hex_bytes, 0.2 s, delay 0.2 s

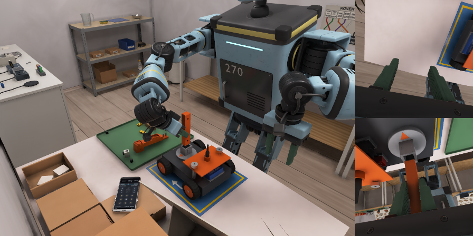R 13 539 789, 54 72 44, -63 0 77, 19. L 286 465 562, 0 100 -1, -66 1 75, 55. Base. Camera 1517, -1 51 86, 100 2 0

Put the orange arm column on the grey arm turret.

80B80080A800800800FED800800800800800800812800800800
